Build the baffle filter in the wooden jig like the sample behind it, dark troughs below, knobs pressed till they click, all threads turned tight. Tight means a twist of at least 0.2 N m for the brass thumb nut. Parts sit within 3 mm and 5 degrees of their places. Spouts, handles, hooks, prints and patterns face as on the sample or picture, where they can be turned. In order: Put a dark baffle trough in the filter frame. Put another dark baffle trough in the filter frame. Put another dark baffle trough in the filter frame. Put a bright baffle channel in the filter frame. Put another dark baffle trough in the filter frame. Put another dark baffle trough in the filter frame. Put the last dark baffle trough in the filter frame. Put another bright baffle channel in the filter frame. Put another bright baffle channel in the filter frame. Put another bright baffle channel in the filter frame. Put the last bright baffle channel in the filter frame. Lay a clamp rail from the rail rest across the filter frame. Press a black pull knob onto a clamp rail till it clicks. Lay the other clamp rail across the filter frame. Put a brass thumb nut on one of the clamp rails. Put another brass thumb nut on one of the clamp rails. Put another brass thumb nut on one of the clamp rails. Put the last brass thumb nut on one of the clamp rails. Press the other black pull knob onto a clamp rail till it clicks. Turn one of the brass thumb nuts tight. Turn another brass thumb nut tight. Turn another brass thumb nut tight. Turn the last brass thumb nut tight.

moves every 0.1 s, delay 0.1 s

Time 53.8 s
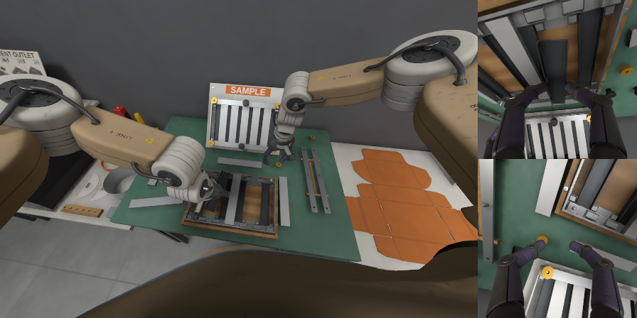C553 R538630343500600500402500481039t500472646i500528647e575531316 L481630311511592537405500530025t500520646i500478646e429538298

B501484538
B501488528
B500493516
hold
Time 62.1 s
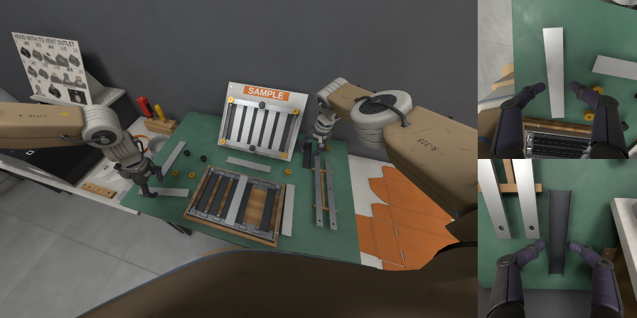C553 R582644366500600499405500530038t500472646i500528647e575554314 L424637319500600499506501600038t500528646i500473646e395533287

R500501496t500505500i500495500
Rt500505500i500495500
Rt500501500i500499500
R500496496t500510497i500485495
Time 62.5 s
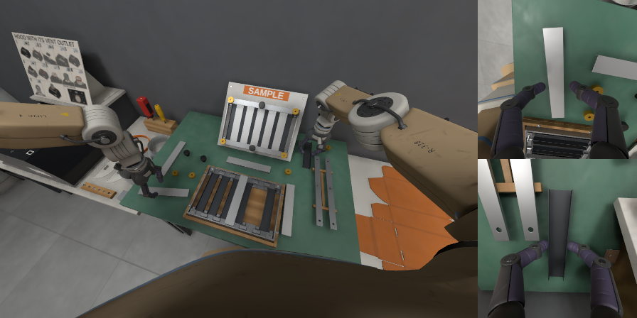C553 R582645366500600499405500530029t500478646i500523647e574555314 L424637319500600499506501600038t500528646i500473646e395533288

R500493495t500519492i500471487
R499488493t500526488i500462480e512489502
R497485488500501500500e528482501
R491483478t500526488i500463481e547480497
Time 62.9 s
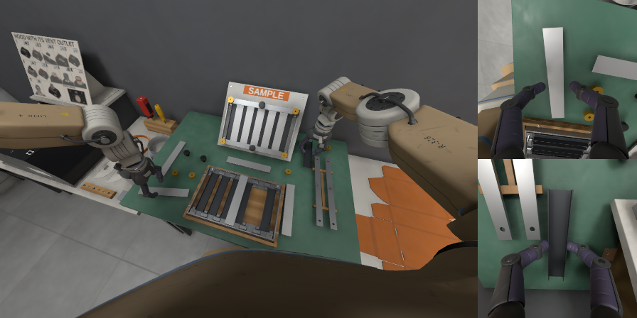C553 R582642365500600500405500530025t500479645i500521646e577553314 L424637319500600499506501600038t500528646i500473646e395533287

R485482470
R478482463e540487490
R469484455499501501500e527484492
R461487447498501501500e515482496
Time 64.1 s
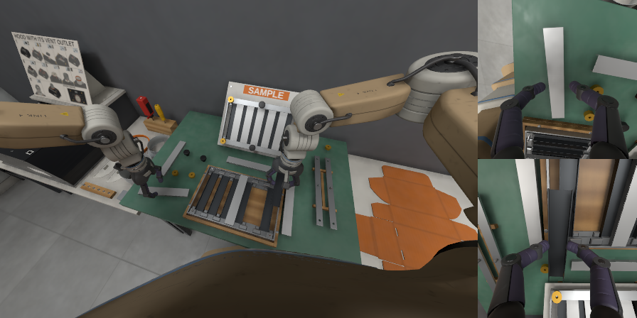C553 R536630316499600497405500532025t500480645i500521646e586537315 L424637319500600499506501600038t500528646i500473646e395533288

R455507467498499501500
R464508472499499501500
R478507482
R488504490 L501498499
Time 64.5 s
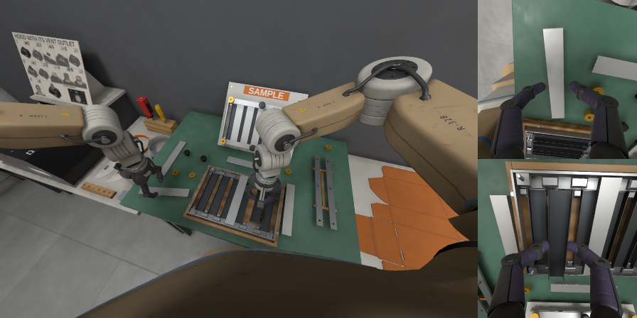C553 R519633304499600495405501530025t500480645i500521646e568539316 L425637319500600499506501600038t500528646i500473646e395533288

hold
R500499498
hold
hold
hold
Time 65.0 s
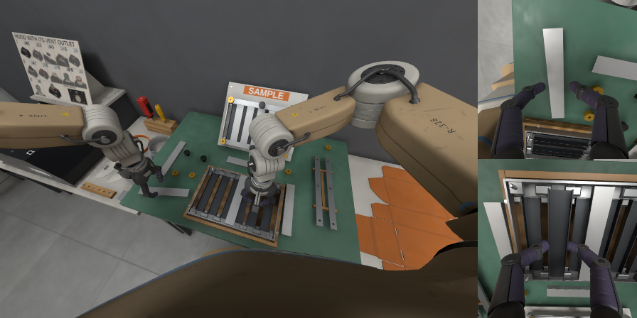C553 R517634303499600495405500530025t500480645i500521646e564541316 L424637319500600499506501600038t500528646i500473646e395533288

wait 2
R502499501
R502500502
hold
R502499499
hold
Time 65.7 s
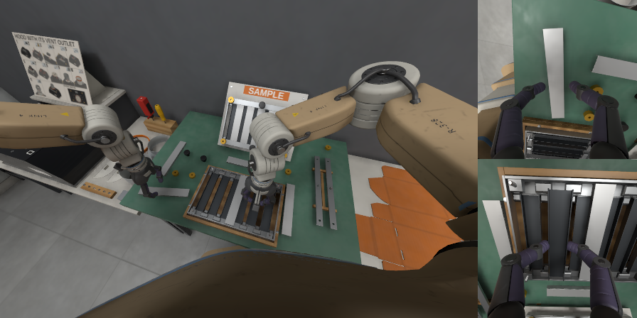C553 R517634303499600495405500530025t500480645i500521646e564541316 L424637319500600499506501600038t500528646i500473646e395533288

hold
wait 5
L502498499
hold
hold
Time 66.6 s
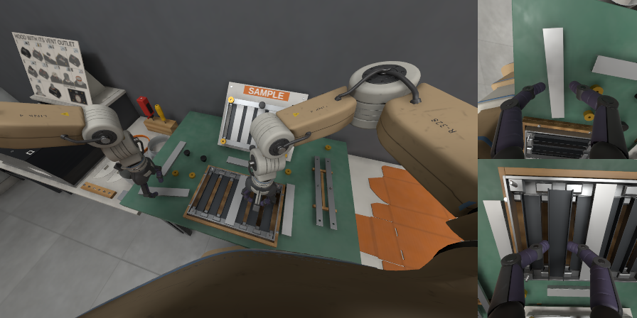C553 R517634303499600495405500530025t500480645i500521646e565541316 L425637319500600499506501600038t500528646i500473646e395533288

hold
R501500499 L502500498
R501502499500499500500 L504503498
R501505499 L507508497501500500500
R501509500500499501500 L509512496
R502511500 L507513497
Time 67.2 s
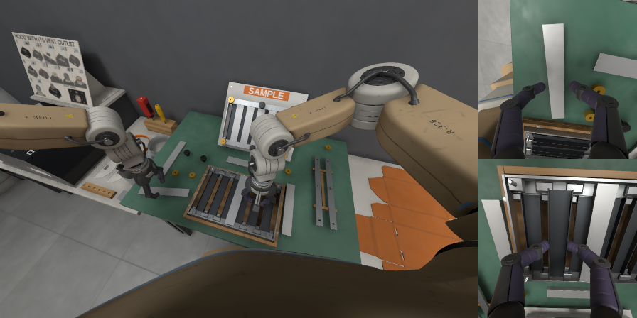C553 R517635303499600495404500529025t500480645i500521646e564542316 L426639319500600500506500600038t500528646i500473646e396535288

R502511500500499500500 L504512498t500496500i500504500
R501508500 L501509499
R501505501 L500505499t500496500i500504500
R502503501501500500500 L500501499t500496500i500504500
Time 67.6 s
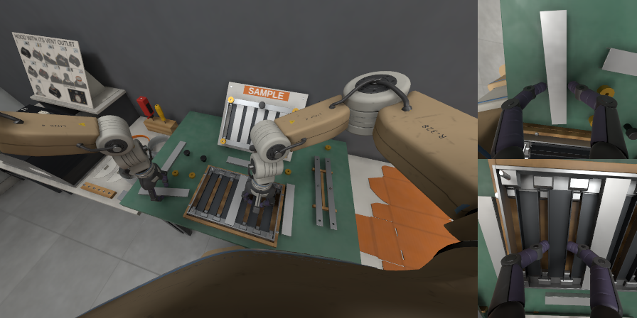C553 R517640304499600495404500528025t500480645i500521646e564545315 L428644318500600500506500600033t500525646i500475646e398539289

R502502501503500500500 Lt500496500i500504500
R501501500504500499500 L501497499t500501500i500501500
R501501500503500499500t500520492i500471487 L501495499t500491497i500514496
R501501500502500499500t500507498i500489497 L501491499t500481492i500528488
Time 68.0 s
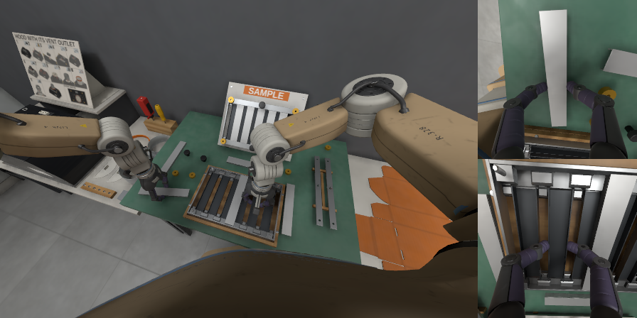C553 R518642304499600498404500528025t500480645i500521646e564546316 L428645318500600500506500600029t500523646i500477647e398539289

Rt500499500i500501500 L503486499500498500500t500473488i500537481
R501500500t500497500i500503500 L511479499500491501500
R501499500t500497499i500504500 L520475499500483501500i500536481
R501496500 L532475498500474502500
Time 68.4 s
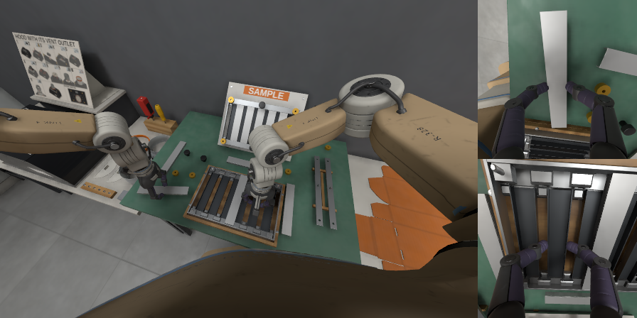C553 R518642304500600499404500528028t500477646i500521646e563546316 L429640318500600500501500600025t500521645i500479646e398536289

R502492500t500498500i500505501 L541481496499468502500
R501488499i500504501 L548487496499465502500e537501515
R502484498t500498501 L550491495499464502500e541504514
R504482498 L550494494499465501500e541506512
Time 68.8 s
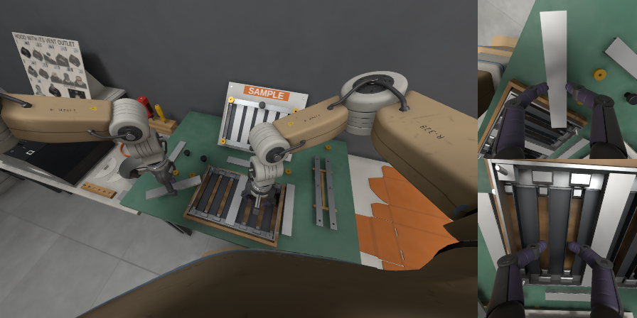C553 R518639304500600499404500528034t500475645i500526646e563545315 L444633317497600499460500592025t500521645i500479646e407534293

R508482498t500498500i500501500 L548497494498466501500e543508510
R515485496 L546498496498466501500e545503508
R522490496t500499500 L543499498499467501500e543502505
R526495495 L536502500499471501500e536504500
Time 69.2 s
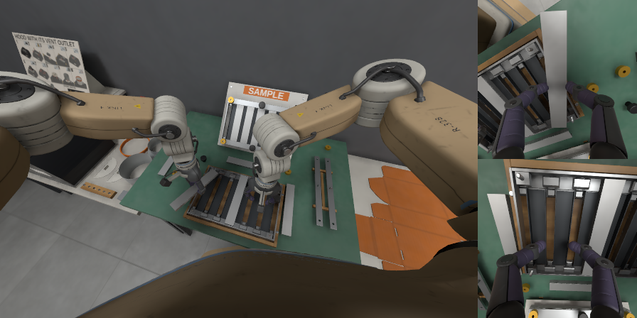C553 R521633304500600499404500528037t500473646i500527646e567540316 L464631315497600495422500562025t500521645i500479646e425536297

R528498494500499500500 L529504500499476500500e528508499
R528500494 L518503500500484500500e518508499
R527501494 L509502499500491500500
R525502495e523498497
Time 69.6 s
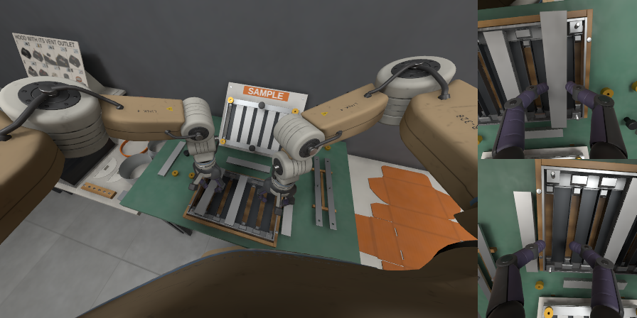C553 R532632302499600500404499527038t500472646i500527646e577539316 L476633316497600493405500532025t500521645i500479646e437539297

R523503495500499499500e520498497
R522504495e520502496
R519505495
R516507496
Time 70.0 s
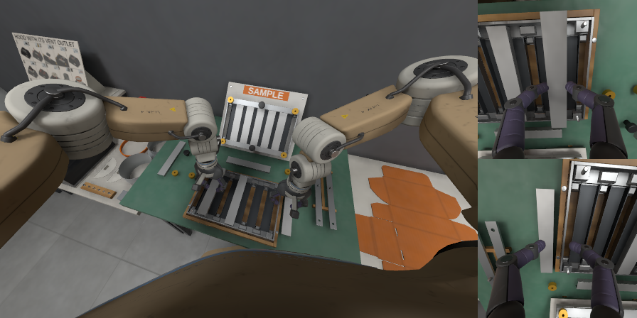C553 R542633300500600500404500527038t500472646i500527646e586539315 L477633316497600493404500529025t500521645i500479646e437539297

R511507497
R506505498
hold
R500500499
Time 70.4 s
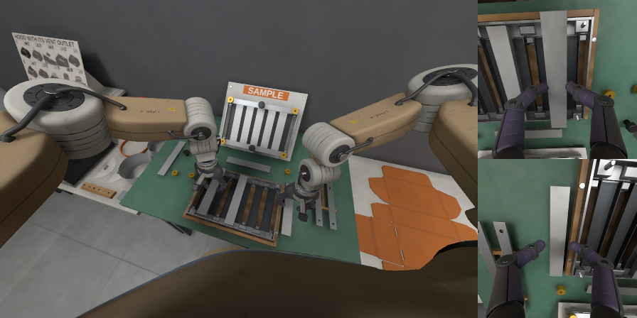C553 R547637300500600499404500526038t500472646i500527646e591541313 L477633316497600493404500529025t500521645i500479646e437539297

hold
hold
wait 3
R498498499
R497498498 L498499499
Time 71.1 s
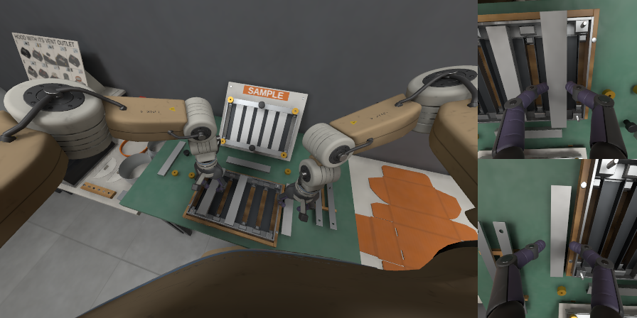C553 R547637300500600499404500527038t500472646i500527646e591542313 L477633316497600493404500529025t500521645i500479646e437539297

R497498498
hold
hold
hold
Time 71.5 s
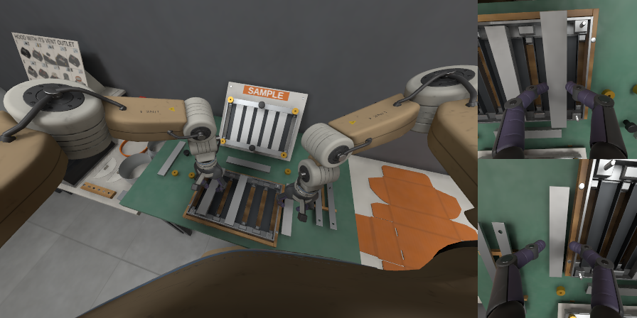C553 R547637299500600499404500527038t500472646i500527646e591541313 L477633316497600493404500529025t500521645i500479646e437539297

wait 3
R501498499500500499500 L499499498
R503498500499500496500 L498500498
R508498500498499491500 L498503498499499500500
R512498500497499486500e474490507 L498506499498499500500
R514499501496500485500e469489506 L499507499
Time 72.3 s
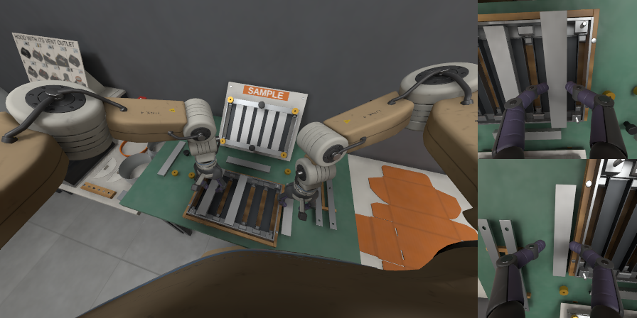C553 R549637300508600497404509526038t500472646i500527646e588541314 L476635316497600492404500529025t500521645i500479646e437540297

R512501501497500486500e473493505 L499507498
R508505500498500491500 L500507499
R504509499499500495500 L500506500
R501508500 L500501501502500499500
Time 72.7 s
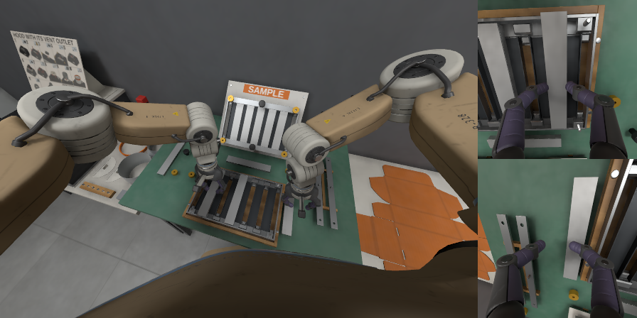C553 R555637300524597493407525525038t500472646i500527646e578537316 L477637316497600491404500529025t500521645i500479646e438542297

R501507498 L500502499503500499500
R500503498 L499502498504500499500
R502501498 L499503498504500499500t500481492i500529487
R505501497i500502501 L499502498503500499500t500493498i500511497
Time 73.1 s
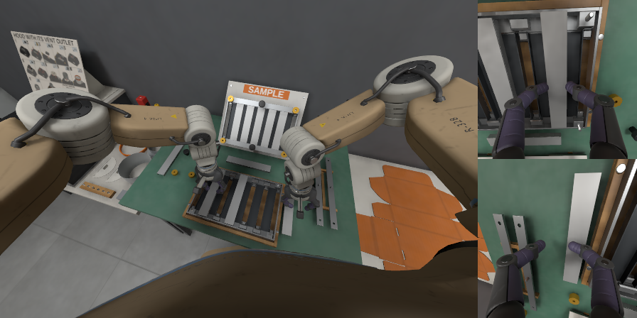C553 R555639300525597493407526525037t500472646i500526645e577540316 L477638316499600495404500529025t500521645i500479646e437542297

R509501496 L500500498502500499500t500501500i500499500
R511501495i500503502 Lt500503500i500497500
R512500495 Lt500503500i500497500
R511500495i500504502 L500496499
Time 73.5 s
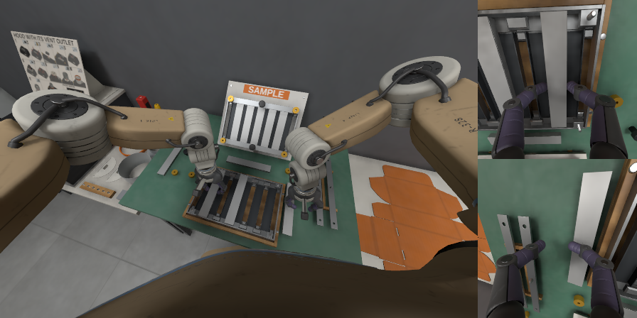C553 R558640299525597493407525525037t500472646i500526646e580540316 L477639316500600497404500529031t500524645i500476646e435543297

R510499496 L499493499t500501500
R506498497i500500499 L499489499t500501500i500499500
R503496498i500499499 L498486499t500502500i500498500
R500493498 L495484501501500499500
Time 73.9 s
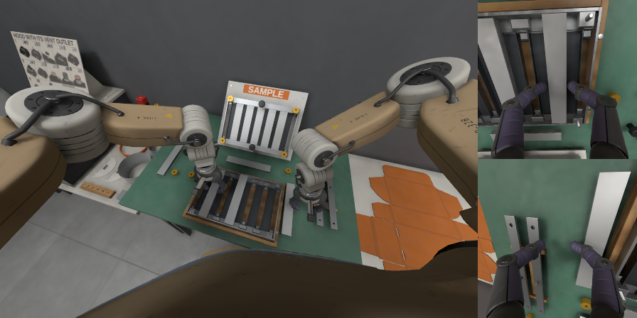C553 R562640298525597493407526525040t500472646i500528647e583540315 L477636316500600497404500529034t500525645i500475646e434542297

R497489498501500502500 L490484505503500499500
R492489498502500506500 L478487514506500499500
R489491498503500511500 L467490523508500498500t500501500i500499500e469488498
R486494496504500514500 L458495529509500497500
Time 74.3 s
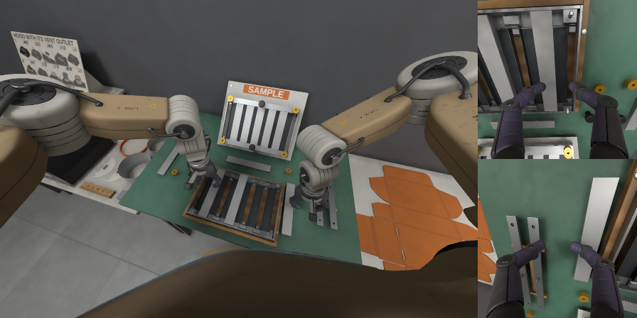C553 R560637298519598495405520526039t500472646i500528647e585538315 L471631321501600503404500529037t500527646i500473646e429538298

R485496496504500515500 L455499532510500497500
R488498496503500512500 L453502533510500497500
R493498498502500507500 L454502533511500497500
R497499499501500503500 L454502532511500497500
